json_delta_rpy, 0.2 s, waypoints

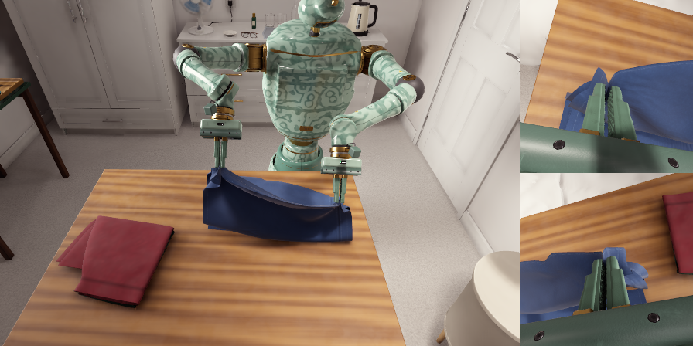R 700 -295 288, 70 -1 -71, -1 -100 0, 4. L 709 52 174, 68 -3 -73, -2 -100 3, 6. Base. Camera 1425 -153 866, -77 -3 -64, -4 100 0

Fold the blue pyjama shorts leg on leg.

{"right": {"position": {"x": 13.4, "y": 0.1, "z": -1.0}, "rotation": {"roll": 0.2, "pitch": -0.7, "yaw": 0.5}, "grip": 0.04}, "left": {"position": {"x": 10.9, "y": 0.0, "z": -3.3}, "rotation": {"roll": 0.2, "pitch": -0.8, "yaw": 0.8}, "grip": 0.06}, "base": {"forward": 0.1, "left": -0.1, "turn_left": 0.0}}
